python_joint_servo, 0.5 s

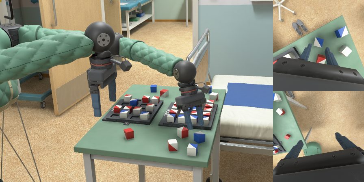R joints 101 52 -89 90 -84 100 -142, 846 -375 268, 0 0 -100, 0 -100 0, 110. L joints 86 11 -89 53 86 -69 0, 1066 -37 63, 24 -21 -95, -66 -75 0, 46. Torso joints 539. Camera 1276 -1335 695, -30 89 -35, 95 30 -5
right.servo_j([1.761, 0.909, -1.549, 1.567, -1.462, 1.738, -2.472])
right.gripper.move(0.110)
left.servo_j([1.500, 0.197, -1.548, 0.919, 1.507, -1.202, 0.006])
left.gripper.move(0.046)
torso.move(0.539)

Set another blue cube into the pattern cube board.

right.servo_j([1.763, 0.909, -1.548, 1.568, -1.461, 1.738, -2.471])
left.servo_j([1.488, 0.163, -1.529, 0.851, 1.516, -1.180, -0.077])
